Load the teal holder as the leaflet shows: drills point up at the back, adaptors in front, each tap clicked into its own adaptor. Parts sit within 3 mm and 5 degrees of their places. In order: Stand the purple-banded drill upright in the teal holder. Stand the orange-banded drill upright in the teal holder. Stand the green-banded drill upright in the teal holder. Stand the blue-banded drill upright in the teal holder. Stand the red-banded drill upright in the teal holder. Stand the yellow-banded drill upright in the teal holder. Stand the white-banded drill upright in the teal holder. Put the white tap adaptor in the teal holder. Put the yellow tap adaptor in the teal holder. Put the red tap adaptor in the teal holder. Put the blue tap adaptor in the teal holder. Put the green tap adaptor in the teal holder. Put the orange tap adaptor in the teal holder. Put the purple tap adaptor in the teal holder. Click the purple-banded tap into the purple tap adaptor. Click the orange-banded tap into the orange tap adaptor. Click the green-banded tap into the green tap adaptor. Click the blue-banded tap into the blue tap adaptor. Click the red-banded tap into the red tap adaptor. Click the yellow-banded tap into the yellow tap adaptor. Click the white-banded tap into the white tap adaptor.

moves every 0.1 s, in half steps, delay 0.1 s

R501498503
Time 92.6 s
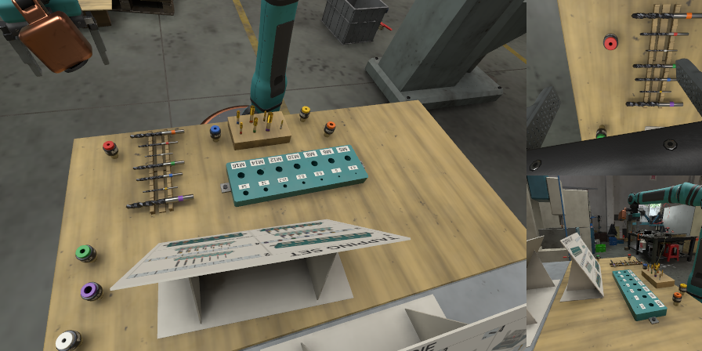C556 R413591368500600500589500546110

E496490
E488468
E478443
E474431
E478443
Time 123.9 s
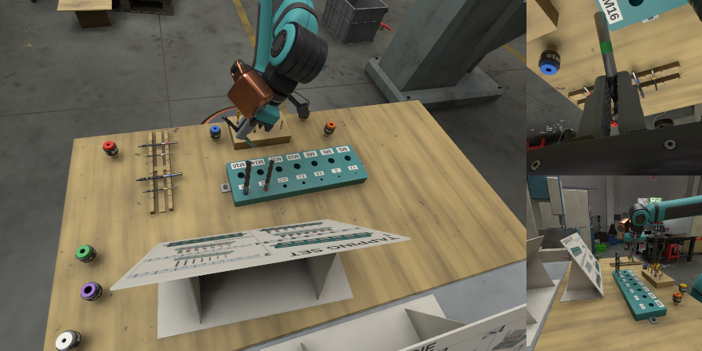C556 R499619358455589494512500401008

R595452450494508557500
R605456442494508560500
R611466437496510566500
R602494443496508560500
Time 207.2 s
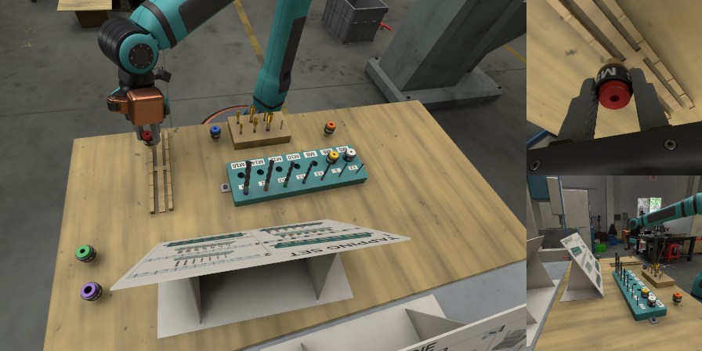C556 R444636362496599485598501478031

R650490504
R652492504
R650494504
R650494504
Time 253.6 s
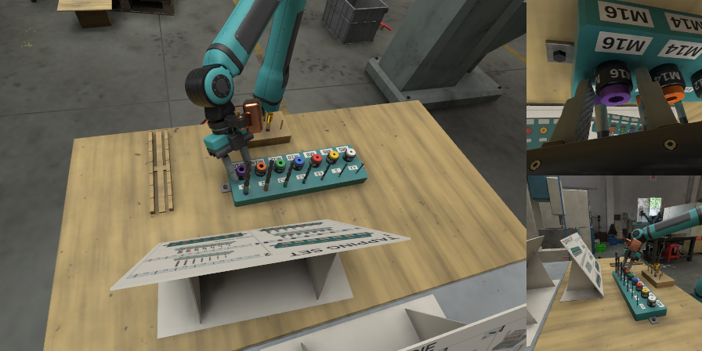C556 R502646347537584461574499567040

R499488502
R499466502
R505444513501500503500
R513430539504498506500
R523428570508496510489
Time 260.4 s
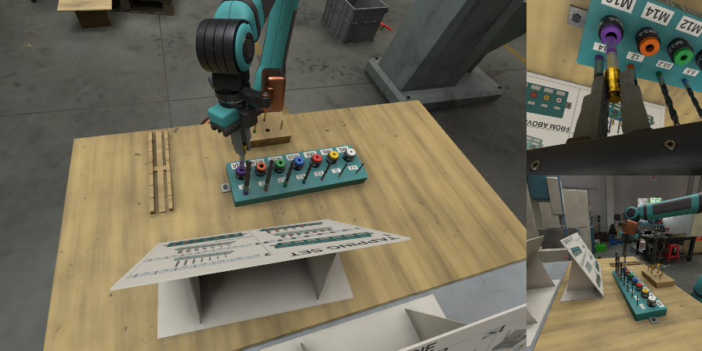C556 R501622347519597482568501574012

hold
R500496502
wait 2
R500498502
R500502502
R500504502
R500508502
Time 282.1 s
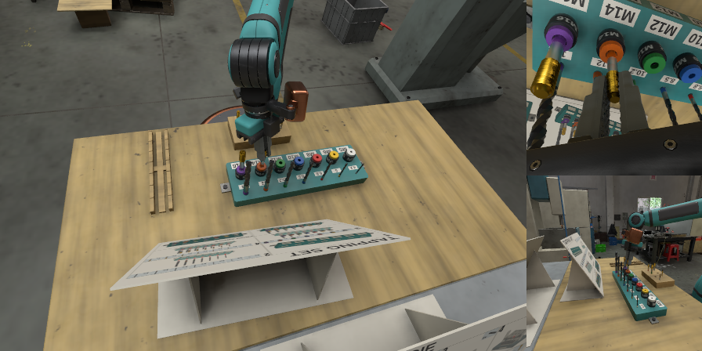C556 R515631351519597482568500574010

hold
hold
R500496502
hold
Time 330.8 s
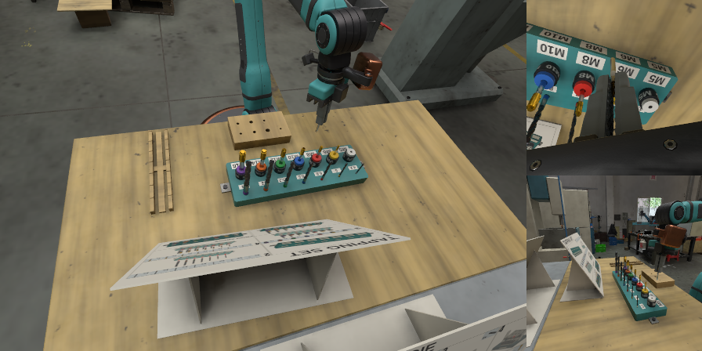C556 R556626380510599489568501574004

R630496442
R601512455
R564530472
R531534488
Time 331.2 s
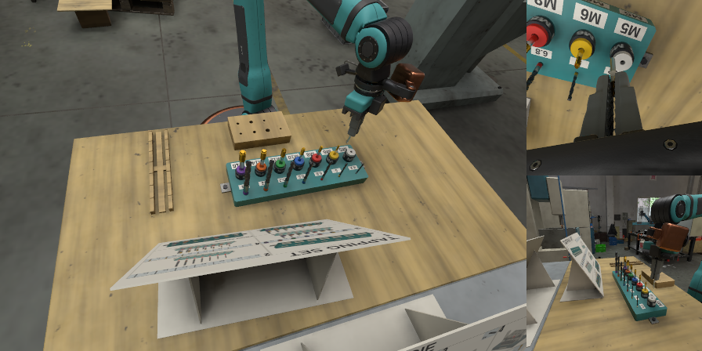C556 R576625371511599489568501574004

R510526497
R502512500
hold
hold
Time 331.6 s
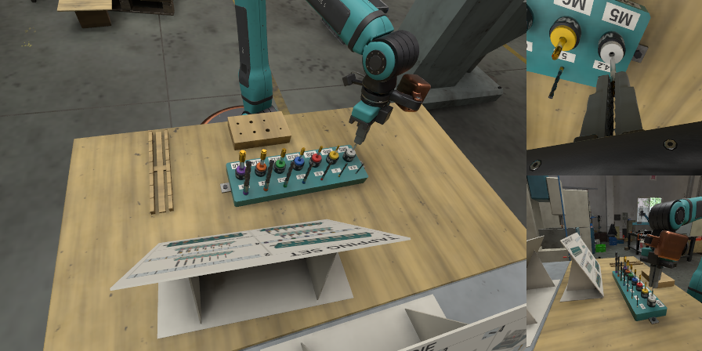C556 R579630369512599489568500574004

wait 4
R498498504
hold
hold
hold
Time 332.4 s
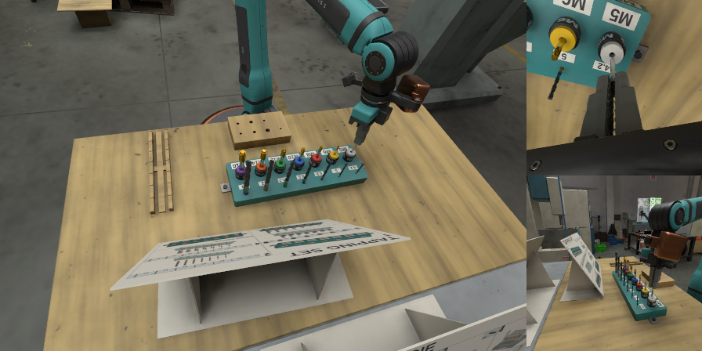C556 R579630369512599489568500574004

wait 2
R498500502
R498504502
R498508502
R498512502
R500514502
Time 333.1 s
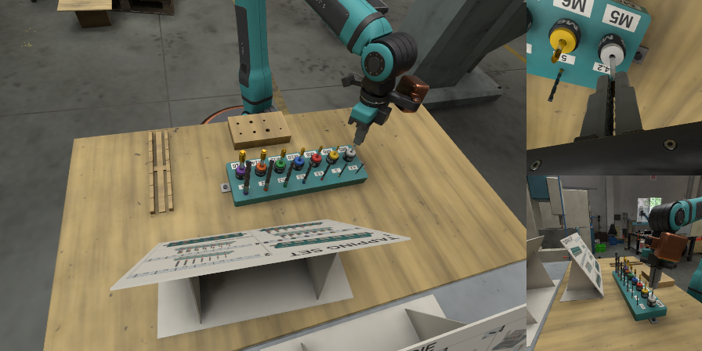C556 R579631369512599489568500574004

R500514502
R500514502
R498514502
R498514502
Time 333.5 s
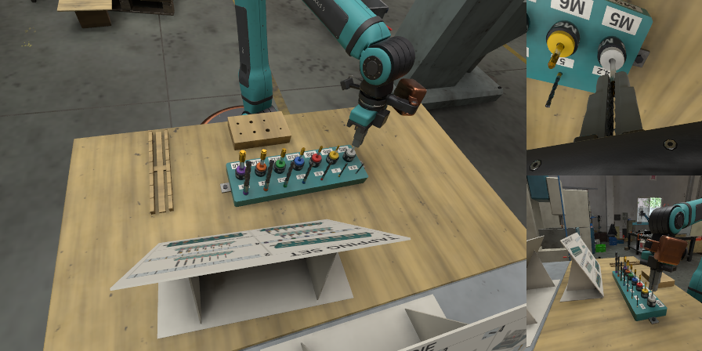C556 R579633369512599489568500574004

R498514502
R500514500
R500514500
R500514502
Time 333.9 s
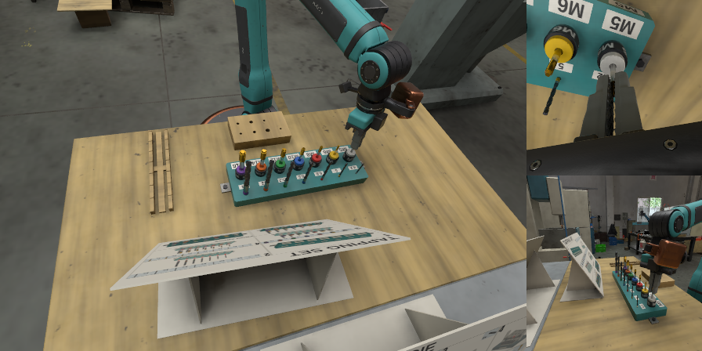C556 R579635369512599489568500574004

R498514502
R498516502
R498516502
R500522502
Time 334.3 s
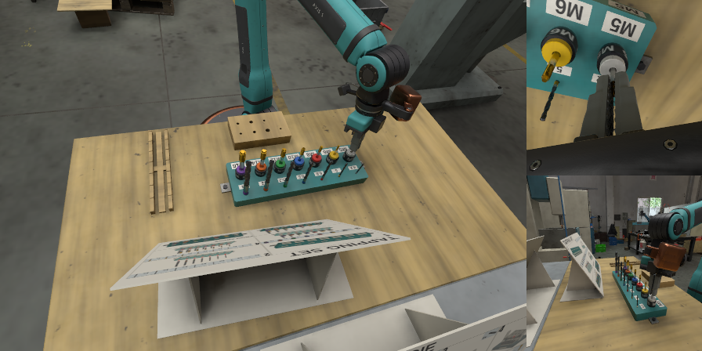C556 R579637369512599489568500574004

R500524502
R500524500
hold
R500498502
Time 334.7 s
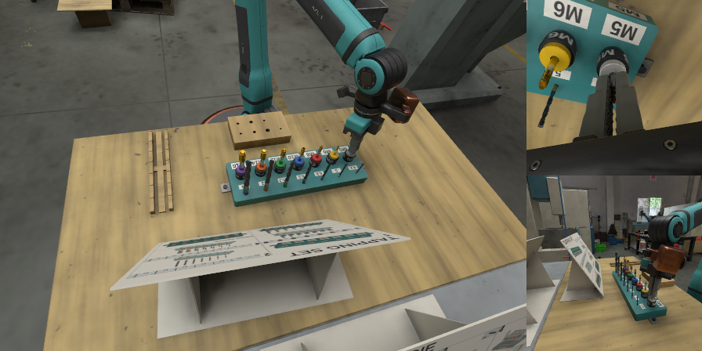C556 R579639369512599489568500574005

hold
hold
hold
hold
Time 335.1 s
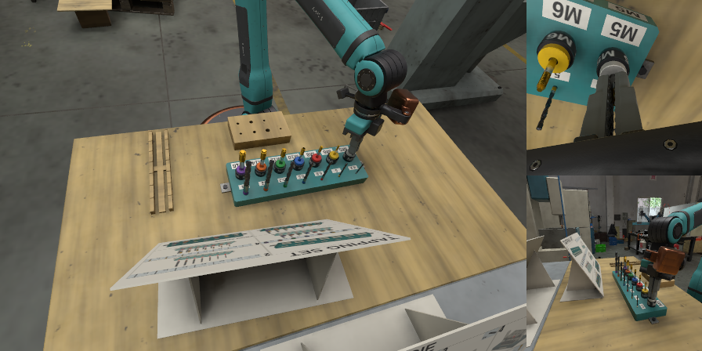C556 R579640369512599489568500574004

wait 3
R498492500
R498486500
hold
hold
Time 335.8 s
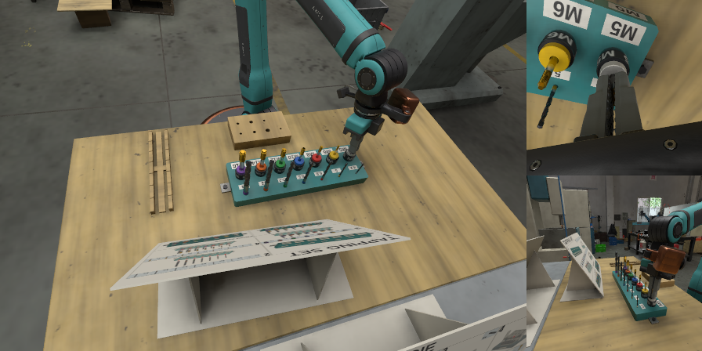C556 R579639369512599489568500574004

hold
hold
R500504502
R500510502500500500512
hold
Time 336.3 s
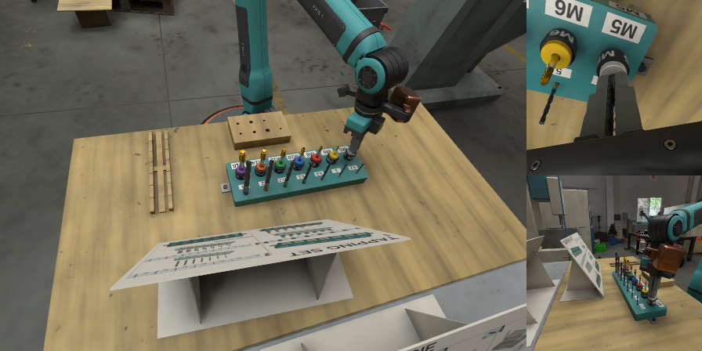C556 R579638369512599489568500574004

hold
hold
R498494502
R498472502
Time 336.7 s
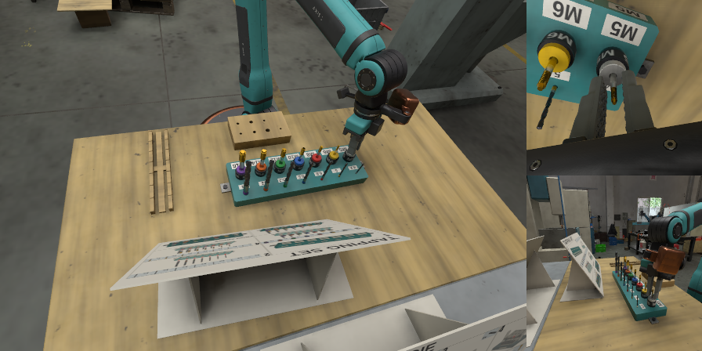C556 R579640369512599489568500574016

R496442502
R488410504
R474390510500500500540
R448384517498500498540
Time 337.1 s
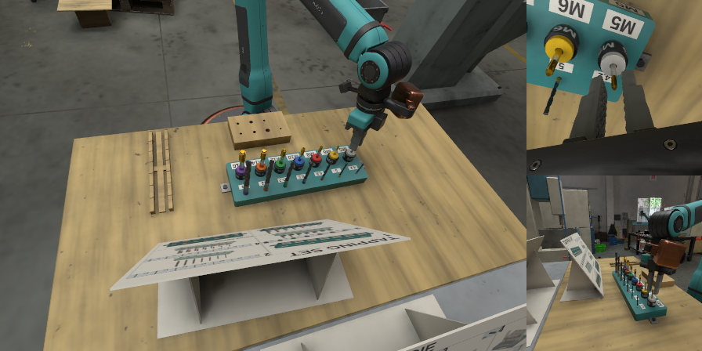C556 R579633369512599489568500574016

R424386525498500498540
R404396532496500496540
R391402536496500496540
R384408539496500496530
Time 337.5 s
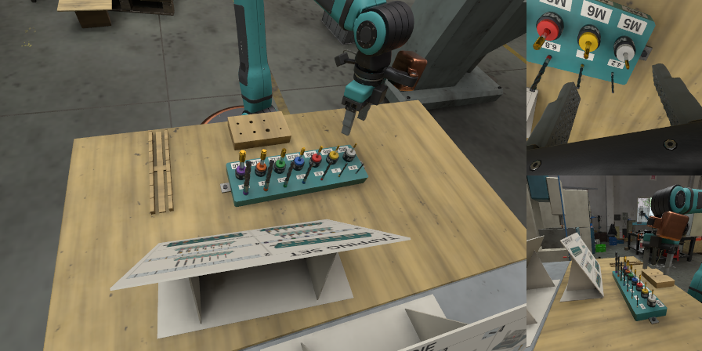C556 R570616372513598488567500574080

R381412539496500498500
R379416539496500498500
R380418539496502498500
R383420538496502497500
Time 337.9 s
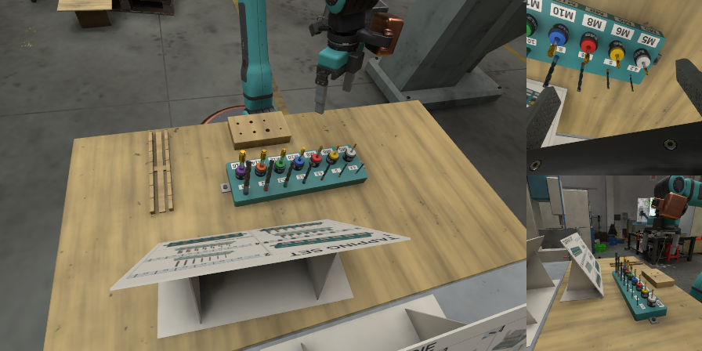C556 R552602378516598486567500574110

R388424538496502497500
R394428535496500499500
R399432533496500499500
R410440527
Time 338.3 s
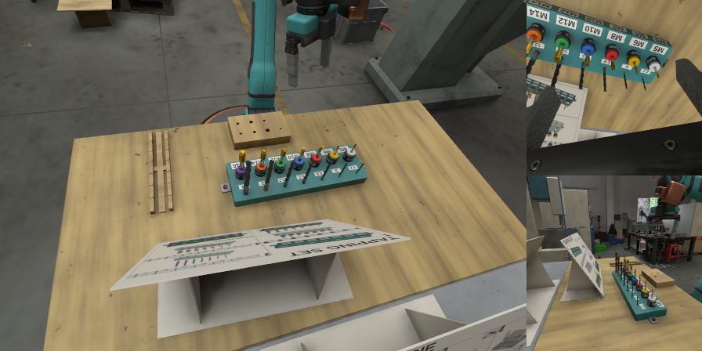C556 R534590384518597484568499574110

R425450522498500500500
R445464516
R465478510
hold
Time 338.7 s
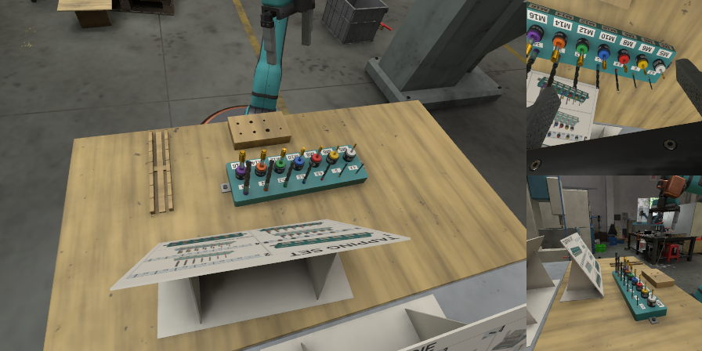C556 R522582388520596482568500574110

hold
hold
hold
hold
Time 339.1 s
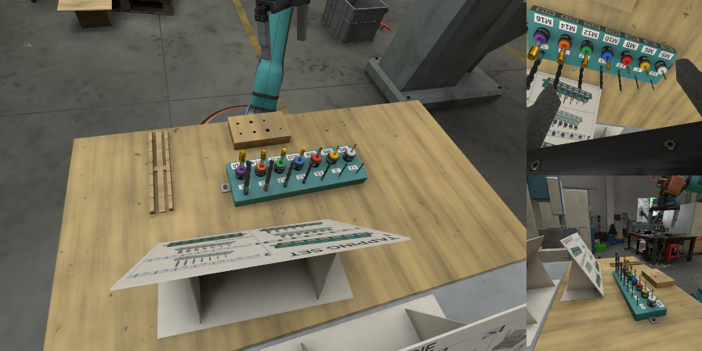C556 R520581388519597483568500574110

hold
hold
R498500498
hold
hold
R498500500
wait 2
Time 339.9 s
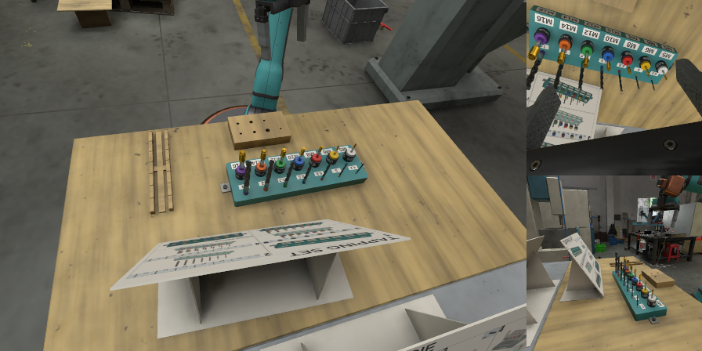C556 R520581388519597483568500574110

hold
hold
hold
hold
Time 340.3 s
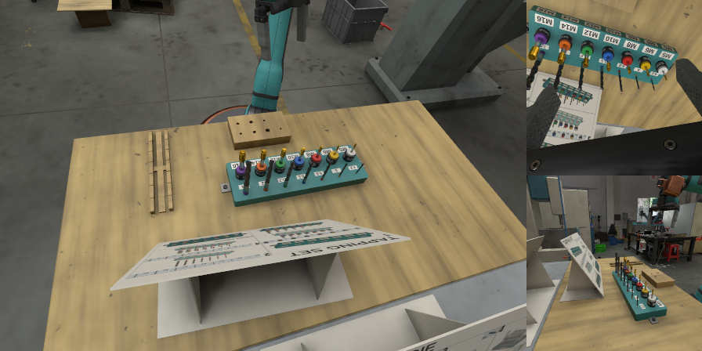C556 R520581388519597483568500574110

hold
hold
hold
hold
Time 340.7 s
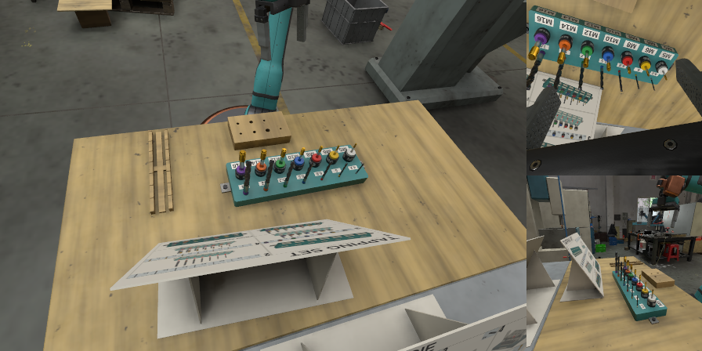C556 R520581388519597483568500574110

done
